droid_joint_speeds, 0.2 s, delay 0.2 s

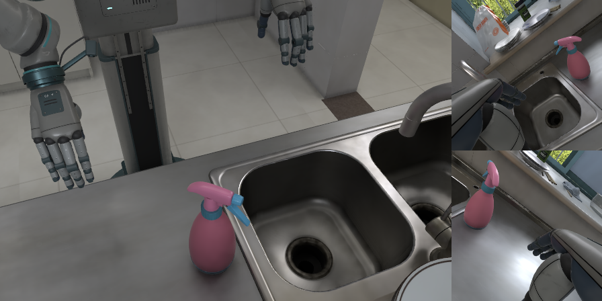R joints 149 38 28 107 86 44 -132, 594 -183 176, 2 7 -100, 100 -3 2, 93, tips 15 -10 122, 21 103 119, 4 105 123, -13 105 119, -28 101 98. L joints 154 60 47 114 73 77 -151, 530 216 281, 2 -5 -100, -100 -4 -2, 93, tips 15 10 122, 21 -103 119, 4 -105 123, -13 -106 119, -28 -102 98. Torso joints 761. Camera 1151 -126 713, -65 25 -72, 35 94 1

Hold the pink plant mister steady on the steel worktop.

[-0.49, 0.20, 0.18, -0.18, -0.36, -0.78, 1.22, 0.00, 0.000, 0.000, 0.000, 0.000, 0.000, 0.000, 0.000, 0.000, 0.000, 0.000, 0.000, 0.000, 0.000, 0.000, 0.000, -0.45, -0.16, 0.13, -0.09, -0.33, -0.64, 1.39, 0.00, 0.000, 0.000, 0.000, 0.000, 0.000, 0.000, 0.000, 0.000, 0.000, 0.000, 0.000, 0.000, 0.000, 0.000, 0.000, 0.000]
